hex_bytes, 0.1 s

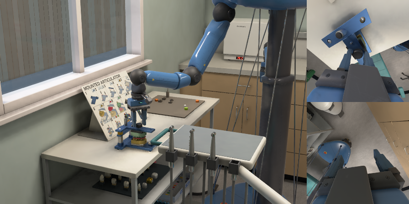R 771 650 2658, 0 100 0, 82 0 57, 94. L -73 641 1777, 0 100 0, 92 0 40, 39. Base. Camera 1563, 0 29 96, 100 1 0

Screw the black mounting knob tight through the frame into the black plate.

800800800800800800000800800800800800561959800800800
